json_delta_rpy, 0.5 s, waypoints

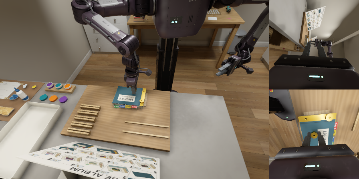R 377 -294 86, 0 0 -100, 98 -22 0, 24. L 337 195 132, 48 -88 0, 0 0 100, 24. Base. Camera 908 -265 663, -68 -3 -73, 4 100 -8

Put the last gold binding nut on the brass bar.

{"right": {"position": {"x": -6.8, "y": -2.0, "z": -0.3}, "rotation": {"roll": 0.0, "pitch": 0.0, "yaw": 4.6}, "grip": 0.00}, "left": {"position": {"x": -0.1, "y": 0.2, "z": -0.1}, "rotation": {"roll": -0.1, "pitch": 0.0, "yaw": 0.0}}, "base": {"forward": 0.1, "left": 0.1, "turn_left": 0.0}}
